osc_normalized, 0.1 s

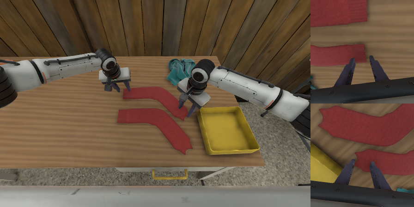R 495 -145 800, 5 4 -100, 78 63 6, 49. L 631 173 803, 30 -4 -95, -9 99 -7, 46. Base. Head 0 55. Camera 142 0 1352, 58 0 -81, 0 -100 0

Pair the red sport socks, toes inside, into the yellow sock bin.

[0.005, 0.005, -0.020, 0.000, 0.000, 0.000, 0.23, 0.000, -0.013, -0.020, 0.000, 0.000, 0.000, 0.28, 0.000, 0.000, 0.000, 0.000, 0.000]
